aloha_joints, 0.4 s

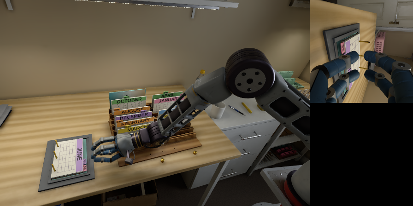R joints 27 55 97 140 49 -165, 1049 -243 884, 95 7 -31, 31 8 95, 7, tips 18 -11 146, 18 12 146, -18 12 146, -18 -11 146. Torso joints 387. Base. Camera 950 209 1458, -19 -79 -58, -98 16 10
[0.463, 0.962, 1.693, 2.442, 0.851, -2.880, 0.06, 0.018, -0.011, 0.146, 0.018, 0.012, 0.146, -0.018, 0.012, 0.146, -0.018, -0.011, 0.146, 0.387, 0.000, 0.000, 0.000]

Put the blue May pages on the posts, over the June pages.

[0.579, 0.684, 1.888, 1.910, 0.695, -2.815, 0.09, 0.018, -0.014, 0.147, 0.018, 0.014, 0.147, -0.018, 0.013, 0.146, -0.018, -0.012, 0.146, 0.387, 0.000, 0.000, 0.000]
